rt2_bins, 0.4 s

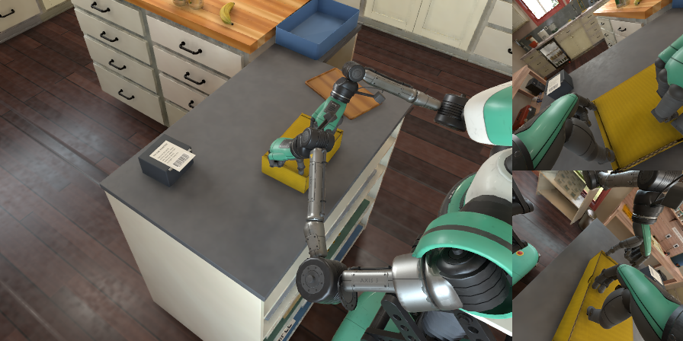R 495 -142 944, 7 -1 -100, 2 100 0, 33, tips 15 22 124, 24 70 125, 6 70 125, -10 40 66, -21 39 60. L 540 7 947, 0 -14 -99, -100 -3 1, 57, tips 16 1 125, 15 -97 126, 6 -43 74, -10 -40 66, -22 -39 59. Base. Camera 124 715 1871, 39 -52 -76, -81 -59 0

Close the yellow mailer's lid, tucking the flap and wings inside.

0 128 128 125 128 128 128 163 128 128 128 128 128 128 128 128 128 128 128 128 128 128 128 128 128 133 128 128 128 163 128 114 128 128 142 129 128 128 126 128 128 126 129 128 126 128 128 128
